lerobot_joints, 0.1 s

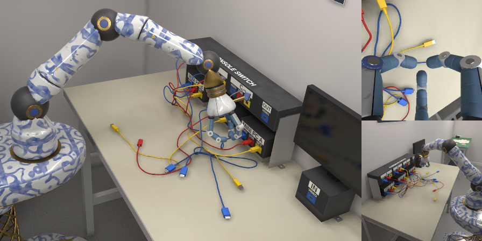R joints 0 41 -39 78 8 47 105, 595 -323 128, 16 -44 -88, -72 -66 20, 18, tips 0 -17 132, 15 8 133, -15 9 132. Torso joints 497. Base. Camera -131 -1223 909, 43 72 -53, 88 -47 7
{"j1.pos": -0.3, "j2.pos": 41.4, "j3.pos": -38.7, "j4.pos": 77.7, "j5.pos": 7.6, "j6.pos": 46.5, "j7.pos": 104.7, "grip.pos": 13, "thumb_x.pos": 0.0, "thumb_y.pos": -16.9, "thumb_z.pos": 132.4, "index_x.pos": 14.9, "index_y.pos": 8.3, "index_z.pos": 132.8, "middle_x.pos": -14.8, "middle_y.pos": 8.5, "middle_z.pos": 132.5, "t1.pos": 497.2, "forward.pos": 0.0, "left.pos": 0.0, "turn_left.pos": 0.0}

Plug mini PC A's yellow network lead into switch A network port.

{"j1.pos": -1.1, "j2.pos": 49.2, "j3.pos": -43.7, "j4.pos": 68.2, "j5.pos": 8.9, "j6.pos": 58.0, "j7.pos": 119.8, "grip.pos": 13, "thumb_x.pos": 0.0, "thumb_y.pos": -16.9, "thumb_z.pos": 132.4, "index_x.pos": 15.1, "index_y.pos": 8.3, "index_z.pos": 133.0, "middle_x.pos": -15.1, "middle_y.pos": 8.7, "middle_z.pos": 132.1, "t1.pos": 497.2, "forward.pos": 0.0, "left.pos": 0.1, "turn_left.pos": 0.0}
